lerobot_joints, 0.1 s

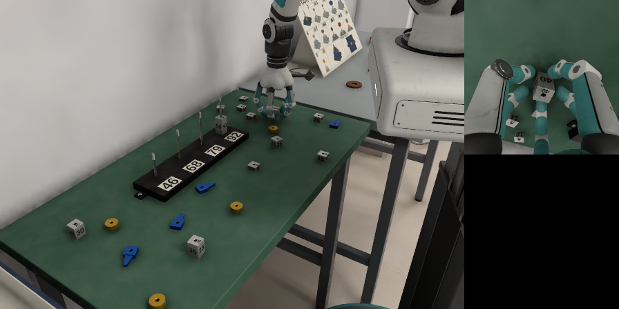R joints 50 57 100 -1 23 -95, 382 -404 27, 0 0 -100, 70 72 0, 41, tips 0 -29 147, 27 -9 146, 17 23 146, -17 23 147, -27 -9 146. Torso joints 870. Base. Camera 240 763 599, 20 -83 -53, -97 -22 -2
{"j1.pos": 50.1, "j2.pos": 56.8, "j3.pos": 100.3, "j4.pos": -1.2, "j5.pos": 22.7, "j6.pos": -94.9, "grip.pos": 26, "thumb_x.pos": 0.0, "thumb_y.pos": -28.7, "thumb_z.pos": 146.7, "index_x.pos": 26.9, "index_y.pos": -9.2, "index_z.pos": 146.1, "middle_x.pos": 16.6, "middle_y.pos": 23.2, "middle_z.pos": 146.2, "ring_x.pos": -17.0, "ring_y.pos": 23.1, "ring_z.pos": 146.6, "little_x.pos": -27.4, "little_y.pos": -8.7, "little_z.pos": 146.4, "t1.pos": 870.3, "forward.pos": 0.0, "left.pos": 0.0, "turn_left.pos": 0.0}

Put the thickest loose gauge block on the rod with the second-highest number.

{"j1.pos": 50.1, "j2.pos": 57.1, "j3.pos": 100.2, "j4.pos": -1.3, "j5.pos": 22.4, "j6.pos": -94.8, "grip.pos": 26, "thumb_x.pos": 0.0, "thumb_y.pos": -28.5, "thumb_z.pos": 146.6, "index_x.pos": 27.2, "index_y.pos": -9.3, "index_z.pos": 146.2, "middle_x.pos": 16.5, "middle_y.pos": 23.2, "middle_z.pos": 146.2, "ring_x.pos": -17.4, "ring_y.pos": 23.9, "ring_z.pos": 146.3, "little_x.pos": -27.7, "little_y.pos": -8.9, "little_z.pos": 146.1, "t1.pos": 870.3, "forward.pos": 0.0, "left.pos": 0.1, "turn_left.pos": 0.0}
